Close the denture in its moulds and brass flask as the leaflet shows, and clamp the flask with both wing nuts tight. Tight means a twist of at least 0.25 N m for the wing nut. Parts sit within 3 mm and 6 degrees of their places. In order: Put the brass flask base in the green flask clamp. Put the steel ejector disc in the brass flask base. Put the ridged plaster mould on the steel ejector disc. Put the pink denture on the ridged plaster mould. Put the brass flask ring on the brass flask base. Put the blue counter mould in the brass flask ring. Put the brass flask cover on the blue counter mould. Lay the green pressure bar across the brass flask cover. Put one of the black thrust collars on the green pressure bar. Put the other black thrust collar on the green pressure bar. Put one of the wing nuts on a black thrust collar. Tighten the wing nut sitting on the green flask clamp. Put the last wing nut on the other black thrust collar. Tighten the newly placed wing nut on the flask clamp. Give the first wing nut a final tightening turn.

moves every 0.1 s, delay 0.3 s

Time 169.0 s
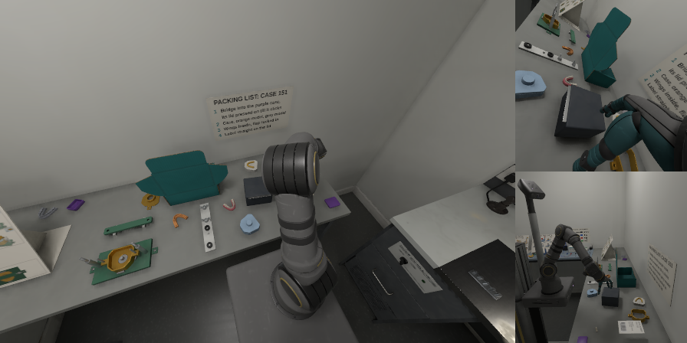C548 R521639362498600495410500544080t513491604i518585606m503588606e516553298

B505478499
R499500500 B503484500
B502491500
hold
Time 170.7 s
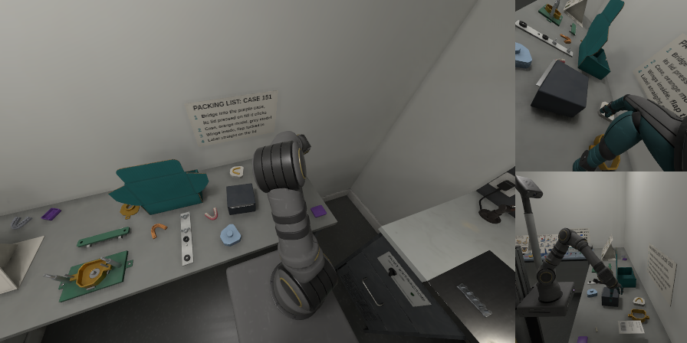C548 R506643374500600501405499532080t513491604i518585606m503588606e508559305

R441516544509485499500
R444517541508486499500
R450520537507488499500
R465523526505492500500
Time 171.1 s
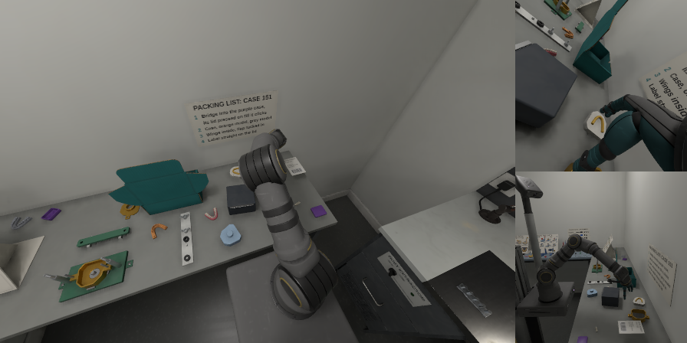C548 R488648388501600509401500516080t513491604i518585606m503588606e501571314

R482525515
R494519506
hold
hold
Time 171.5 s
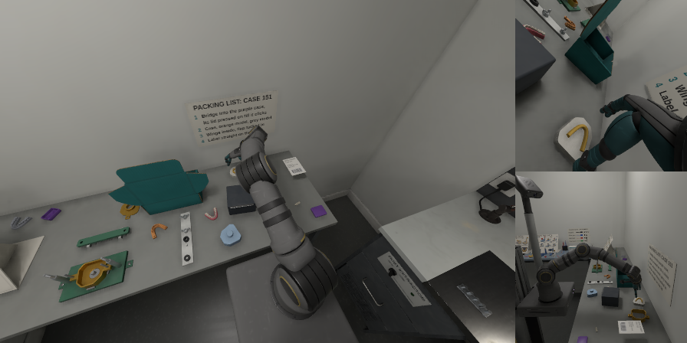C548 R473654399501599516400501503080t513491604i518585606m503588606e499584320

hold
hold
hold
hold
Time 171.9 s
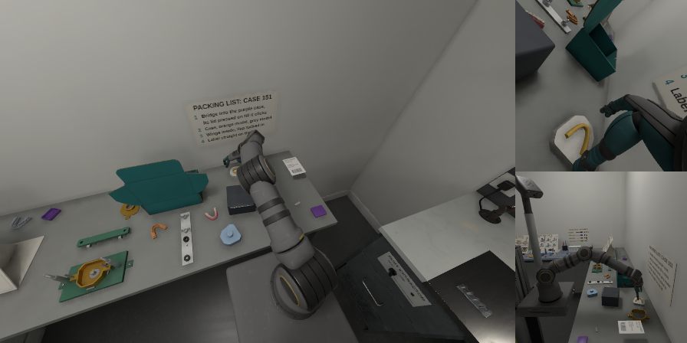C548 R472658400500599517400500503080t513491604i518585606m503588606e499585321

hold
R501499500
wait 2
R502508500
R503516501501499500500
R503524501
R502525501
R501522501
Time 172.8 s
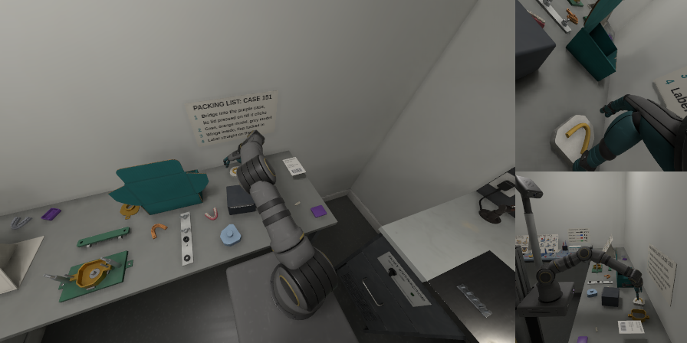C548 R472660400500599517400500503080t513491604i518585606m503588606e499586322

R501519500
R501512500
hold
hold
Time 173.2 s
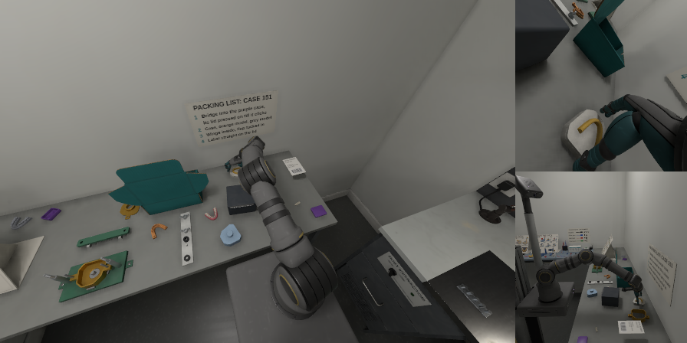C548 R473668401500598518400500502080t513491604i518585606m503588606e500589323

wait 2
Rt500509501i500497500m500495500
Rt500514501i500491500m500490500
Rt499514501i500493500m500489500
Rt499506500i500506498m500489500
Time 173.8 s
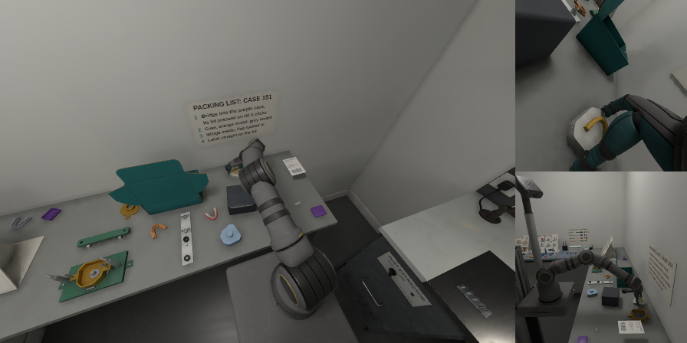C548 R473669401500598518400500502080t513491604i518585606m503588606e500590324

Rt500505501i500502500m500501500
Rt501517501i500493502m500497500
Rt501528499i500482503m500493500
Rt501529497i499483502m500489499
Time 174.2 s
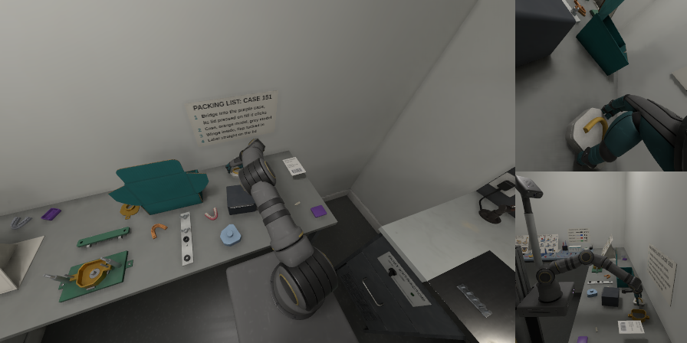C548 R473669401500598518400500502068t513500605i518583605m503580606e500590324

Ri499483501m501488499
hold
hold
hold
R500492500e497498498
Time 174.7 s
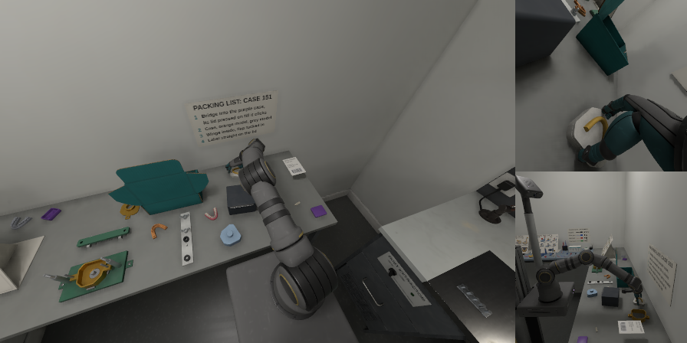C548 R473669401500598518400500502065t513503605i517580606m504581605e500590324

R500478500e497491495
R500459500e497482491
R501441499
R499427495500498500500
R498419491500497500500
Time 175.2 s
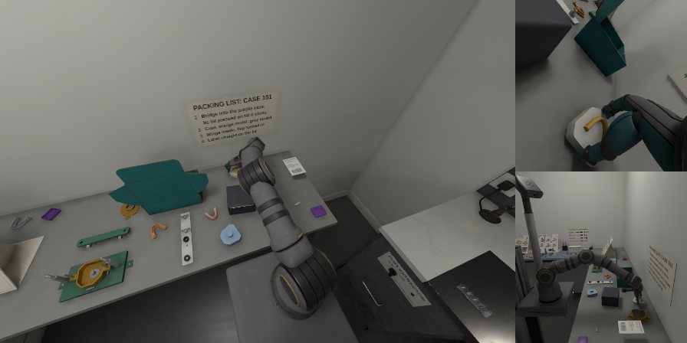C548 R473664401500598518400500502065t513503605i517580606m504581605e499588322

R496416486500494499500
R494416480500492499500
R491419473500489499500e502470477
R489423465500486499500e501471475
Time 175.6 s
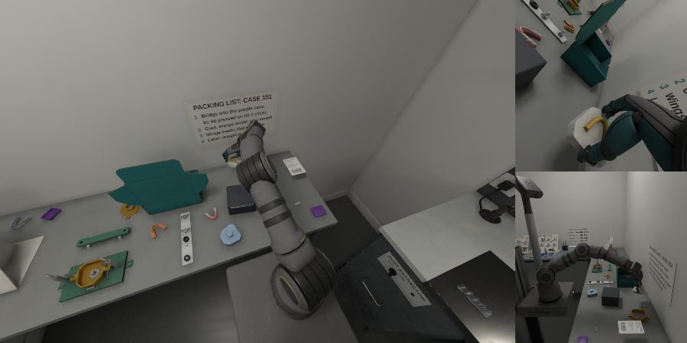C548 R472640399500598518400500499065t514503605i517580606m504581605e500577317

R485429455499482499500
R482436447499478499500
R480445439500475499500
R478454433500472499500
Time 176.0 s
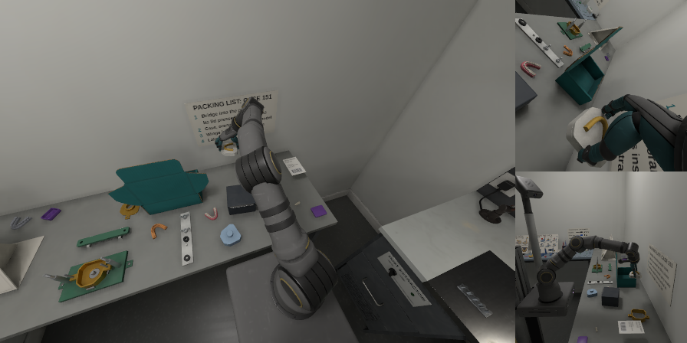C548 R468615389499598519401501485065t514503605i517580606m504581605e501567309

R476463427500470499500
R475472423500469499500
R474481423500468499500
R474488424500469498500
